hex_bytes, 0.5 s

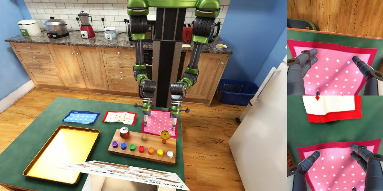R 19 718 627, 0 100 1, 16 -1 99, 77, tips 0 -48 146, 12 46 147, -12 47 147. L 191 718 602, 0 100 1, -14 1 -99, 88, tips 0 53 145, 12 -52 147, -12 -52 147. Base. Camera 1534, 0 63 78, 100 0 0

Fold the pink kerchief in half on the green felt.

7FF7C97F88008008007E280088F7FD8007847FD8007847FD7FC844807800800800B918006B67D98009207E18009197E4800800800
